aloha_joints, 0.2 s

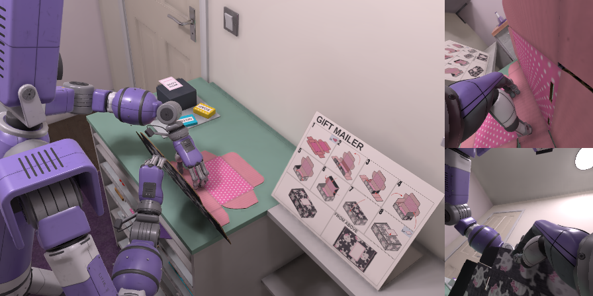R joints 24 40 -45 123 32 24 -8, 381 19 969, 63 75 -21, 14 16 98, 0, tips 15 41 123, 21 51 126, 4 49 125, -12 49 121. L joints 83 35 -71 85 90 -58 -48, 509 50 817, 1 -1 -100, -8 100 -1, 73, tips 15 -3 124, 21 -91 125, 4 -91 125, -12 -91 122. Torso joints 423. Base. Camera -14 -875 1817, 45 63 -64, 82 -57 1
[1.452, 0.605, -1.240, 1.479, 1.568, -1.012, -0.836, 0.76, 0.015, -0.003, 0.124, 0.021, -0.091, 0.125, 0.004, -0.091, 0.125, -0.012, -0.091, 0.122, 0.415, 0.692, -0.779, 2.143, 0.558, 0.426, -0.139, 0.00, 0.015, 0.041, 0.123, 0.021, 0.051, 0.126, 0.004, 0.049, 0.125, -0.012, 0.049, 0.121, 0.423, 0.000, 0.000, 0.000]

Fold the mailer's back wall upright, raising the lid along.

[1.438, 0.601, -1.245, 1.454, 1.569, -1.005, -0.858, 0.76, 0.013, -0.002, 0.124, 0.021, -0.091, 0.125, 0.003, -0.090, 0.125, -0.012, -0.091, 0.122, 0.422, 0.689, -0.781, 2.136, 0.558, 0.425, -0.136, 0.00, 0.016, 0.044, 0.123, 0.021, 0.048, 0.124, 0.004, 0.049, 0.125, -0.012, 0.051, 0.122, 0.422, 0.000, 0.000, 0.000]
